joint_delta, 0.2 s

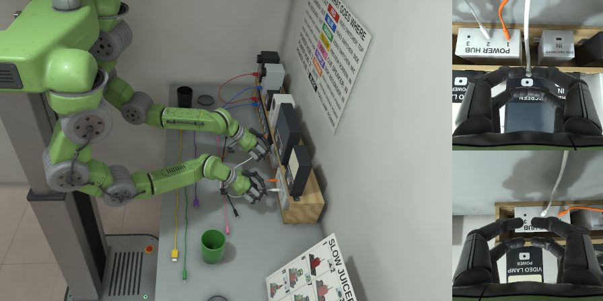R joints -22 -26 56 60 -15 -45 -44, 612 -59 83, 83 3 -56, -3 100 1, 10, tips 18 -13 130, 18 13 130, -18 13 130, -18 -12 130. L joints -17 -24 65 58 -3 -58 -52, 644 87 148, 80 0 -60, 0 100 0, 6, tips 19 12 130, 18 -10 130, -18 -5 129, -18 6 129. Torso joints 803. Base. Camera 317 -893 1070, 12 73 -68, 99 -8 9

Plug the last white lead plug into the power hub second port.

R501494505503505492496500t500500500i500500500m500500500r500501500 L501504499498502501498494t499493496i499512493m500509495r500490494 B500500500
